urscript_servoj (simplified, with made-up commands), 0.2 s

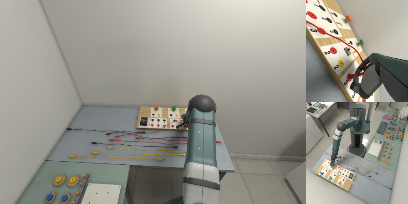R joints 34 62 87 -12 -22, 613 -368 39, -1 -27 -96, 96 -27 6, 1, tips 17 34 106, 19 55 109, 6 45 64. Torso joints 710. Base. Camera 18 142 873, 72 -29 -63, -37 -93 0
servoj([0.5883, 1.0829, 1.5137, -0.2037, -0.3918])
rq_move(253)
set_thumb([0.017, 0.034, 0.106])
set_index([0.019, 0.055, 0.109])
set_middle([0.006, 0.045, 0.064])
set_torso([0.710])
set_base([0.000, 0.000, 0.0000])

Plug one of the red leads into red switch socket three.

servoj([0.5903, 1.1118, 1.4922, -0.2079, -0.3940])
rq_move(254)
set_thumb([0.021, 0.061, 0.087])
set_index([0.025, 0.029, 0.087])
set_base([0.000, 0.000, 0.0003])
